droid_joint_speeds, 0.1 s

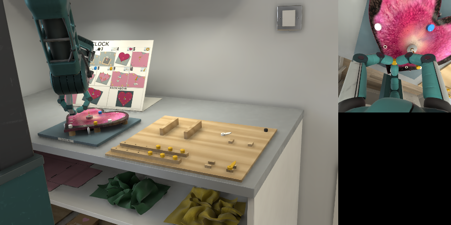R joints -40 19 87 33 -83 126, 382 328 928, -1 -1 -100, 11 -99 1, 10, tips 0 -13 136, 11 7 136, -11 7 136. Torso joints 800. Base. Camera -411 -641 1314, 77 55 -32, 56 -82 -7

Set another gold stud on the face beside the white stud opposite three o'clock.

[-0.13, 0.20, -0.44, -0.02, 0.26, -0.11, 1.00, 0.000, 0.000, 0.000, 0.000, 0.000, 0.000, 0.000, 0.000, 0.000, 0.000, 0.000, 0.000, 0.00]
